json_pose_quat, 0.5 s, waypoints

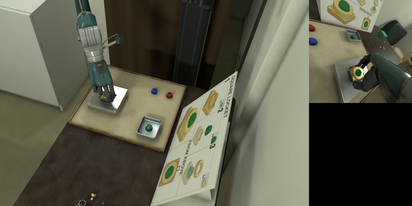R 544 -129 60, -1 -2 -100, 66 75 -2, 50, tips 15 14 125, 24 79 125, 7 79 125, -10 40 66, -22 39 60. Base. Camera 1158 337 901, -59 -25 -77, -44 90 4
{"arm": {"position": [0.544, -0.129, 0.060], "rotation": [0.000, 0.351, 0.936, -0.009], "gripper": 0.050, "thumb": [0.015, 0.014, 0.125], "index": [0.024, 0.079, 0.125], "middle": [0.007, 0.079, 0.125], "ring": [-0.010, 0.040, 0.066], "little": [-0.022, 0.039, 0.060]}, "base": [0.000, 0.000, 0.000]}

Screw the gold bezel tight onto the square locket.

{"arm": {"position": [0.546, -0.127, 0.060], "rotation": [-0.001, 0.009, 1.000, -0.007], "thumb": [0.016, 0.014, 0.125], "index": [0.024, 0.080, 0.125], "ring": [-0.010, 0.041, 0.065]}}
